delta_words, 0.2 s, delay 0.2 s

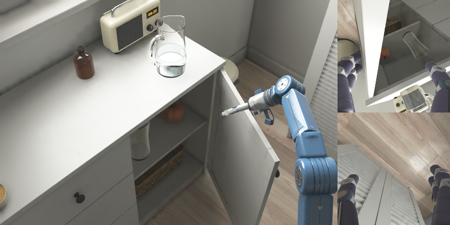R 852 1277 1018, 0 100 0, -100 0 0, 126, tips 0 -75 146, 12 74 147, -12 74 147. L 245 1099 998, -57 77 29, -78 -40 -47, 118, tips 0 68 145, 12 -66 147, -12 -67 147. Camera 1879, 0 74 67, 100 0 0

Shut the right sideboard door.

R right 0 tipaway 0 L left 63 up 7 near 43 tipnear 6 ccw 1 tipleft 4 open 1t500501500i500499500m500500500
